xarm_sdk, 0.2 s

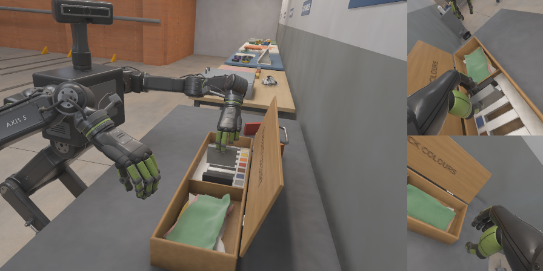R 484 -386 1008, 16 0 -99, 99 0 16, 37, tips 15 21 124, 21 73 126, 4 73 125, -13 73 122, -28 75 110. L 565 12 948, 1 0 -100, -12 99 0, 14, tips 16 -32 124, 23 -62 125, 7 -61 125, -10 -43 56, -22 -42 51. Base. Camera 759 -832 1357, -27 88 -39, 94 33 7
right.set_servo_cartesian([484.1, -386.1, 1008.0, 170.6, 0.0, 89.7])
right.set_gripper_position(328)
right.move_thumb(14.7, 20.8, 124.5)
right.move_index(20.9, 73.0, 125.7)
right.move_middle(4.4, 72.7, 125.2)
right.move_ring(-12.5, 73.3, 121.5)
right.move_little(-27.8, 75.3, 109.5)
left.set_servo_cartesian([564.6, 12.0, 948.2, -179.7, 0.6, -173.0])
left.set_gripper_position(128)
left.move_thumb(15.5, -32.1, 124.2)
left.move_index(23.4, -61.8, 124.9)
left.move_middle(6.6, -61.3, 125.1)
left.move_ring(-10.1, -43.1, 55.9)
left.move_little(-21.9, -41.8, 50.8)
base.move(0.0, 0.0, 0.0)

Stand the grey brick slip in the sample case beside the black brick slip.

right.set_servo_cartesian([484.2, -385.9, 1009.2, 170.6, 0.1, 89.7])
right.set_gripper_position(327)
right.move_thumb(14.9, 20.9, 124.5)
right.move_index(20.8, 73.1, 125.6)
right.move_middle(4.4, 72.7, 125.1)
right.move_little(-27.0, 74.8, 109.5)
left.set_servo_cartesian([568.7, -6.5, 930.0, -179.5, 1.0, -173.4])
left.set_gripper_position(4)
left.move_thumb(18.1, -55.5, 115.3)
left.move_index(21.8, -50.8, 121.1)
left.move_middle(5.7, -48.9, 119.3)
left.move_ring(-10.2, -43.4, 55.8)
left.move_little(-21.5, -41.8, 50.8)
base.move(0.1, -0.1, 0.0)
